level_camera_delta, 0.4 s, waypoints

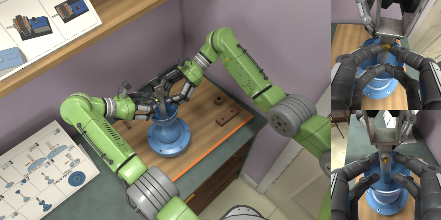R -70 629 489, -74 50 -44, -52 -1 85, 22, tips 18 -19 147, 18 19 146, -18 19 146, -18 -19 146. L -120 629 457, 74 56 38, 52 -11 -85, 6, tips 18 11 146, 18 -11 146, -18 -6 145, -18 3 145. Base. Camera 1786, -10 82 57, 99 12 0

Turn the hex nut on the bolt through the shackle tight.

R496498507562500538495t500503499i500496499m500496499r500504499 L500501500500501500494t500471482i501540472m500536473r500463471 B500500500
